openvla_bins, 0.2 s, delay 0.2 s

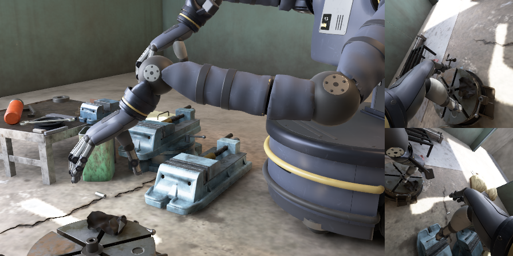R -62 -116 937, 0 96 29, -98 6 -20, 96, tips 15 -12 123, 21 106 124, 4 106 125, -13 107 122, -28 104 102. L -170 88 782, 0 96 28, 99 -4 13, 96, tips 15 12 123, 21 -106 124, 4 -107 125, -13 -107 122, -28 -104 102. Camera 553, 0 -96 -29

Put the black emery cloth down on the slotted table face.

128 128 128 128 128 128 255 128 128 128 128 128 128 128 128 128 128 128 128 128 128 128 148 104 122 129 125 129 255 128 128 128 128 128 128 128 128 128 128 128 128 128 128 128
